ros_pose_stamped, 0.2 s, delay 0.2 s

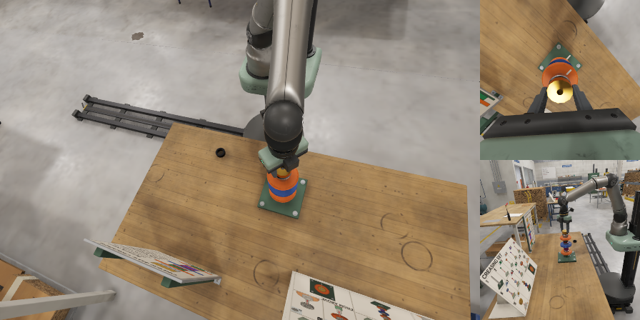R 550 215 1029, 0 0 -100, -73 68 0, 48. Base. Camera 801 280 1632, -36 -28 -89, -33 93 -16
pose: {position: {x: 0.5497, y: 0.2148, z: 1.0293}, orientation: {x: -0.399, y: 0.917, z: 0.001, w: 0.000}}
gripper: {position: 0.0481}
base: {forward: 0.0000, left: 0.0000, turn_left: 0.000}

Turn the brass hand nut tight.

pose: {position: {x: 0.5497, y: 0.2148, z: 1.0273}, orientation: {x: -0.191, y: 0.982, z: 0.000, w: 0.000}}
gripper: {position: 0.0591}
base: {forward: 0.0000, left: -0.0002, turn_left: 0.000}
